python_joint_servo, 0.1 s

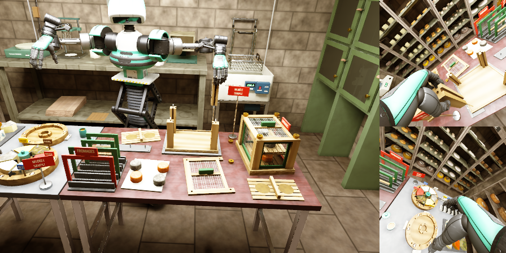R joints 90 53 -60 106 -113 93 -133, 520 -204 411, 0 0 -100, 100 -1 0, 96, tips 15 -12 123, 21 106 124, 4 106 125, -13 107 122, -28 104 102. L joints 97 128 -77 107 97 -69 -7, 260 617 341, 0 0 -100, -97 -23 0, 29, tips 15 -24 124, 21 -69 125, 4 -68 125, -12 -62 122, -28 -64 110. Torso joints 328. Base. Camera 1572 832 766, -85 -23 -47, -27 96 3
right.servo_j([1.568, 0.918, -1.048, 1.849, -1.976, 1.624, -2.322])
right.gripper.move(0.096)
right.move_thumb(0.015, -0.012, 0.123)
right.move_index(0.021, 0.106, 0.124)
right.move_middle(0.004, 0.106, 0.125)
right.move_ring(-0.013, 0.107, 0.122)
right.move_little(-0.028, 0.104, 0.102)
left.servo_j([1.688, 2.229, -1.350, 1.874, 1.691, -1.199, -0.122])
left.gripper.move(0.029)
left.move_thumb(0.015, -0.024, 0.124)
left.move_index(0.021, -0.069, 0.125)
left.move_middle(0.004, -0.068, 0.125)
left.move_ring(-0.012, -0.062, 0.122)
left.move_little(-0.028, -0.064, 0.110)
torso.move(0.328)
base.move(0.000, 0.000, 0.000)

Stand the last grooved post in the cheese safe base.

left.servo_j([1.688, 2.234, -1.369, 1.875, 1.689, -1.181, -0.128])
left.gripper.move(0.015)
left.move_thumb(0.016, -0.037, 0.121)
left.move_index(0.021, -0.061, 0.123)
left.move_middle(0.004, -0.063, 0.123)
